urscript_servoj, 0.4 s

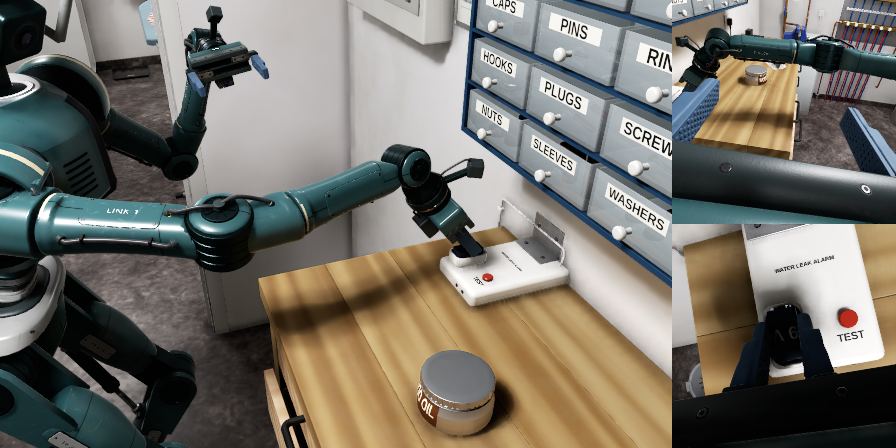R joints 84 16 -76 42 -115 59 19, 750 -171 966, 58 8 -81, 14 -99 1, 25. L joints 36 26 5 127 -81 79 -21, 384 112 1194, 24 -97 -8, -97 -23 -12, 110. Torso joints 372. Camera 392 -993 1545, 13 84 -52, 98 -17 -3
servoj([1.4616, 0.2763, -1.3334, 0.7287, -2.0001, 1.0364, 0.3400]) # right
rq_move(198) # right
servoj([0.6339, 0.4592, 0.0812, 2.2213, -1.4117, 1.3739, -0.3701]) # left
rq_move(0) # left
set_torso([0.372])

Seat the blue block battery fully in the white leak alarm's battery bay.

servoj([1.4741, 0.2549, -1.3342, 0.6912, -1.9822, 1.0670, 0.3081]) # right
rq_move(163) # right
servoj([0.6370, 0.4597, 0.0808, 2.2184, -1.4107, 1.3744, -0.3693]) # left
